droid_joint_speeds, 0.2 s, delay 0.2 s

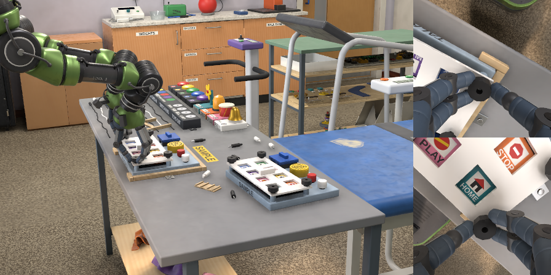R joints -11 9 69 25 -103 46, 454 -115 862, 7 -6 -100, 82 -57 9, 14, tips 0 -16 144, 12 15 146, -12 16 147. L joints -21 8 70 -25 -103 -46, 454 120 862, 3 -8 -100, -40 91 -9, 15, tips 0 16 145, 12 -16 147, -12 -16 147. Torso joints 823. Base. Camera 195 -1605 1387, 29 91 -30, 95 -31 -3

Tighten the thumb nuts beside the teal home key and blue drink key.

[0.01, -0.26, 0.31, 0.14, 1.08, 1.64, 1.00, 0.000, 0.000, 0.000, 0.000, 0.000, 0.000, 0.000, 0.000, 0.000, 0.01, -0.27, 0.31, -0.13, 1.09, -1.66, 1.00, 0.000, -0.016, -0.008, 0.000, 0.006, -0.004, 0.000, 0.010, -0.005, 0.000, 0.000, 0.000, 0.00]
